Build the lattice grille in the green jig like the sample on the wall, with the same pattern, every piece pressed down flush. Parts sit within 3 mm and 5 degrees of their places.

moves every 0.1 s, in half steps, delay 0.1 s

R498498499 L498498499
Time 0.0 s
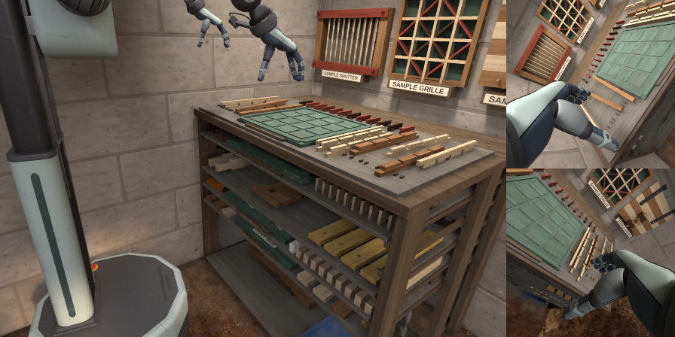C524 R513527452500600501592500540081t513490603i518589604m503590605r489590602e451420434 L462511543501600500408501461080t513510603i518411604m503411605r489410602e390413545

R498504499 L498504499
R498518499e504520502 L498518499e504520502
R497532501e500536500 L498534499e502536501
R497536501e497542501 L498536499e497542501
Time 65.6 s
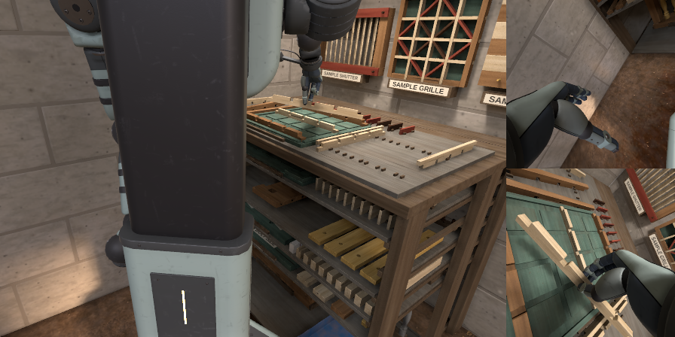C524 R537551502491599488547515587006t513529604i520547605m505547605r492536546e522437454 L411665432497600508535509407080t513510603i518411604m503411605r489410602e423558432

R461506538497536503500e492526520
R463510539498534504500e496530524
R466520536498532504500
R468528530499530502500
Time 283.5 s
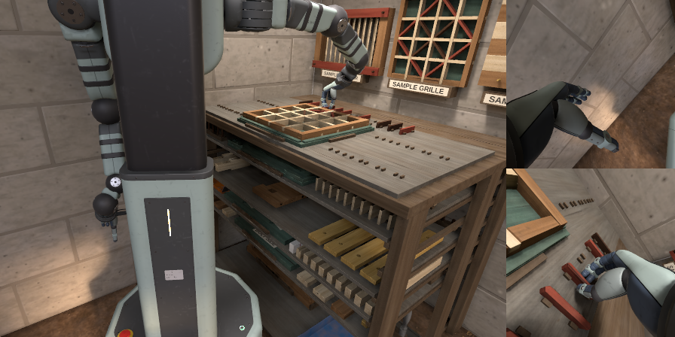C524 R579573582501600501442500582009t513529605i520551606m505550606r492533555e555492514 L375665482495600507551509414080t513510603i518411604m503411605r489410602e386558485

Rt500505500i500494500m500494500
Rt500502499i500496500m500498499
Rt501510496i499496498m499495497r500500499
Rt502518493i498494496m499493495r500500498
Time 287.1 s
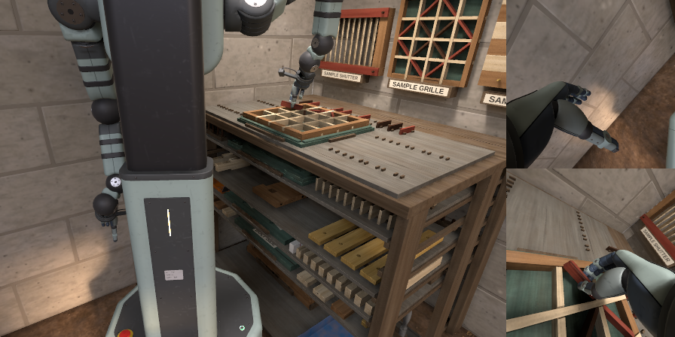C524 R535565550485599507510495599003t514532605i520547605m507547605r491535547e550453506 L375665482495600507551509414080t513510603i518411604m503411605r489410602e386558485

R496504498497502475500
R497504501496504477500
R497502503495506485500
R499502502496506490500
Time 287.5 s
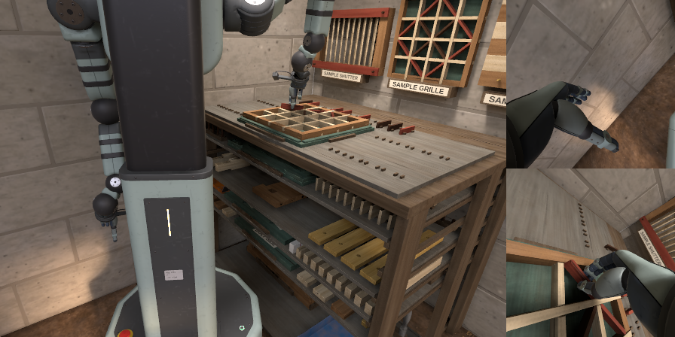C524 R535566550500600505512495599003t514532605i520547605m507547605r491535547e546452511 L375665482495600507551509414080t513510603i518411604m503411605r489410602e386558485

R499502502497506492500
R497502501499504493500
hold
R496504498i498492497r500501500
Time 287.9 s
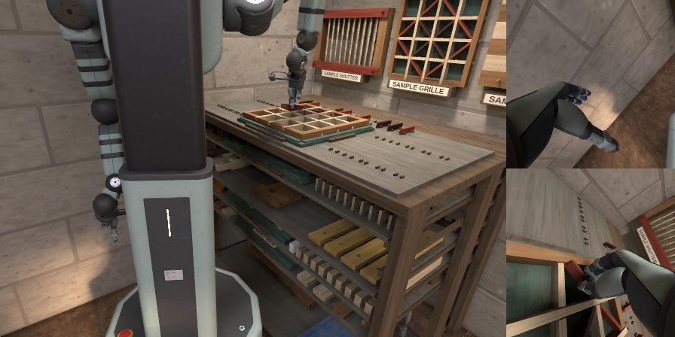C524 R535566551506600503515497599003t514531605i520547605m507546605r491535547e542450515 L375665482495600507551509414080t513510603i518411604m503411605r489410602e386558485

R495506496499498502500
hold
hold
hold
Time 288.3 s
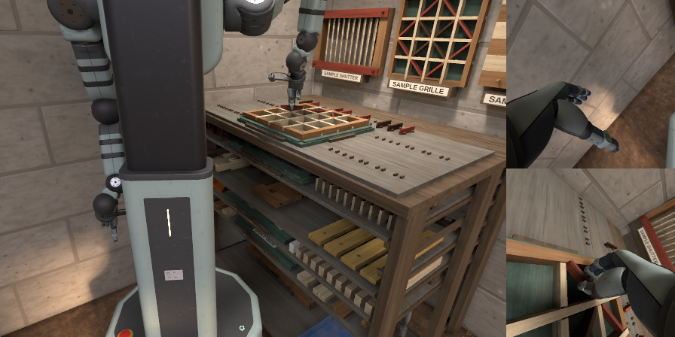C524 R535567551505600502514497599003t514531605i520547605m507546605r491536547e542451515 L375665482495600507551509414080t513510603i518411604m503411605r489410602e387558485

R499504497501498503500t504530484i497487494m497485492r500500501
R499508497503496503500t505537476i496482491m497481488
R499514497502498505500t506538475
R501522498500500506500i496482491
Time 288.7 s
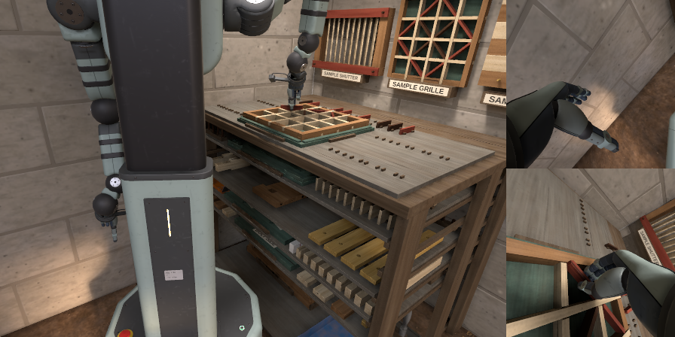C524 R535567550504600504513496599001t513532604i519547605m505546605r491536547e544452514 L375665482495600507551509414080t513510603i518411604m503411605r489410602e387558485

R499528497t506537476i497481490r500500499
R499530497
R499522497
hold
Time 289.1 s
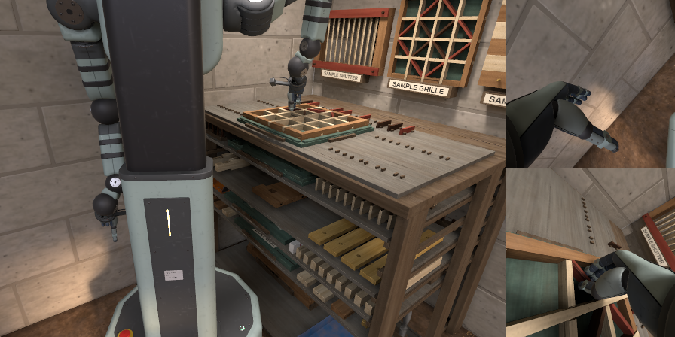C524 R535571551502600504513496599001t513532604i520546605m505546604r491536547e546456515 L375665482495600507551509414080t513510603i518411604m503411605r489410602e387558485

hold
R499506497
R502500496t504530484i497486493m500486492
R499500497t501511496i499495498m500495498
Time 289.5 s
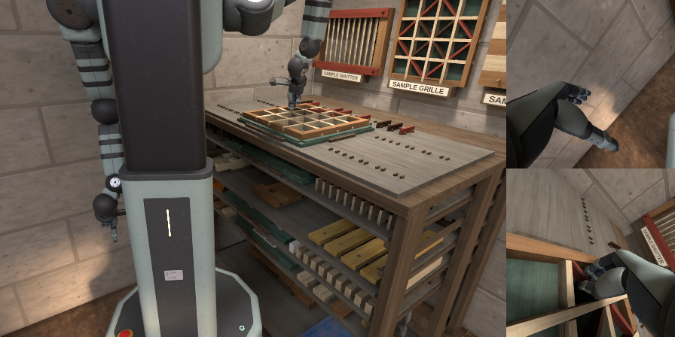C524 R535571551502600504513496599001t513532604i520546605m504546605r491536547e546456515 L375665482495600507551509414080t513510603i518411604m503411605r489410602e387558485

R499500497t500499500i501500500m501500500
Ri500501500m501501500
Ri500501500
Rt500500499i500501500m500501500
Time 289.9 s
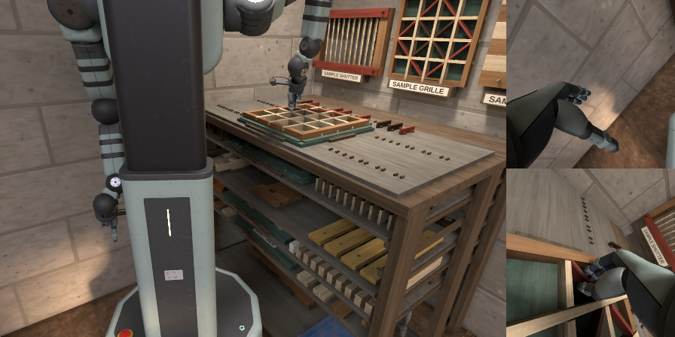C524 R535571551502600503513496599006t513529605i520548605m505547605r491536547e546455515 L375665482495600507551509414080t513510603i518411604m503411605r489410602e386558485

Rt500498500i500503500m500503500
Rt500494500i500506500m500506500r500499502
Rm500506500r501498505
Ri500503500m500503500r501498506
R499496497t499498500m500503500r500499505
